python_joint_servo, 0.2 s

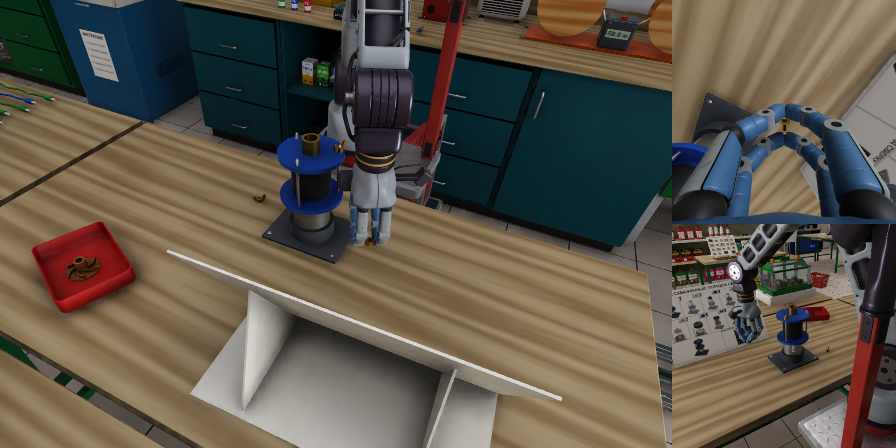R joints -25 18 113 0 49 -6, 743 206 112, 0 0 -100, 85 52 1, 0, tips 19 -5 146, 18 8 147, -18 4 145, -18 -5 145. Torso joints 329. Base. Camera 1255 375 611, -68 -30 -66, -43 90 3
arm.servo_j([-0.442, 0.317, 1.970, 0.002, 0.849, -0.110])
arm.gripper.move(0.000)
arm.move_thumb(0.019, -0.005, 0.146)
arm.move_index(0.018, 0.008, 0.147)
arm.move_middle(-0.018, 0.004, 0.145)
arm.move_ring(-0.018, -0.005, 0.145)
torso.move(0.329)
base.move(0.000, 0.000, 0.000)

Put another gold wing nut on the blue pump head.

arm.servo_j([-0.420, 0.237, 1.906, -0.005, 0.999, -0.329])
arm.move_thumb(0.019, 0.019, 0.132)
arm.move_index(0.018, -0.028, 0.123)
arm.move_middle(-0.018, -0.026, 0.125)
arm.move_ring(-0.018, 0.025, 0.125)
